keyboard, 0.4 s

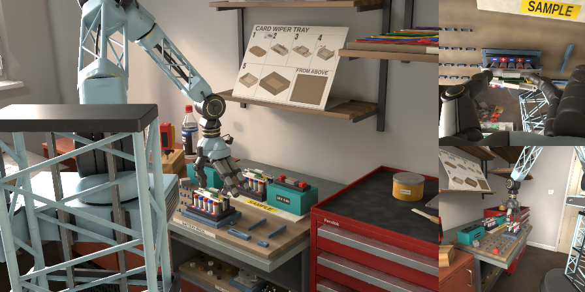R -46 651 1593, 0 100 -1, 72 -1 -69, 75, tips 0 -52 176, 30 122 159, 0 46 177, -30 125 157. Base. Camera 1633, -1 31 95, 100 4 0

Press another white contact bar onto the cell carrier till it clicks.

> a1 f12 s1 z5 middle 0 2 1
